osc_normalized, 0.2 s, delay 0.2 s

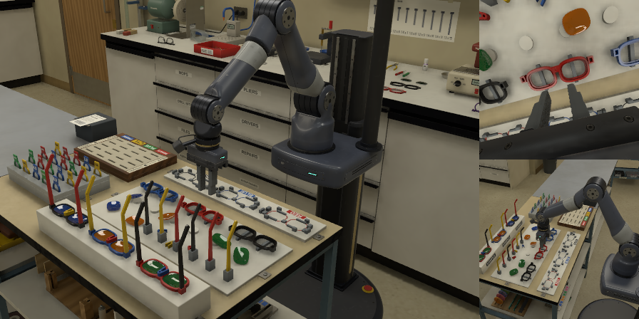R 565 -2 82, 4 0 -100, -1 -100 0, 29. Base. Camera 1452 892 730, -69 -60 -41, -66 75 1

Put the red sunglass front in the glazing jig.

[0.014, 0.000, -0.030, 0.000, 0.011, -0.003, 0.47, 0.000, 0.000, 0.000]
